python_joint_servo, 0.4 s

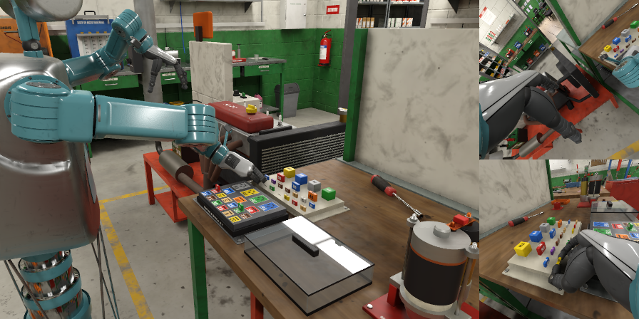R joints 86 3 -112 71 -143 97 6, 624 -102 23, 72 0 -69, 0 -100 0, 7, tips 17 32 106, 18 61 108, 7 45 63. L joints 98 47 -56 128 73 -108 71, 442 187 288, 0 0 -100, -100 0 0, 96, tips 15 12 123, 21 -106 124, 4 -106 125. Torso joints 288. Base. Camera 72 -958 480, 45 82 -36, 87 -49 -2
right.servo_j([1.507, 0.045, -1.947, 1.233, -2.489, 1.693, 0.098])
right.gripper.move(0.007)
right.move_thumb(0.017, 0.032, 0.106)
right.move_index(0.018, 0.061, 0.108)
right.move_middle(0.007, 0.045, 0.063)
left.servo_j([1.703, 0.817, -0.976, 2.230, 1.268, -1.893, 1.232])
left.gripper.move(0.096)
left.move_thumb(0.015, 0.012, 0.123)
left.move_index(0.021, -0.106, 0.124)
left.move_middle(0.004, -0.106, 0.125)
torso.move(0.288)
base.move(0.000, 0.000, 0.000)

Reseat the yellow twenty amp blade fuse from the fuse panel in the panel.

right.servo_j([1.515, 0.054, -1.945, 1.254, -2.485, 1.702, 0.099])
right.gripper.move(0.000)
right.move_thumb(0.017, 0.035, 0.104)
right.move_index(0.019, 0.055, 0.105)
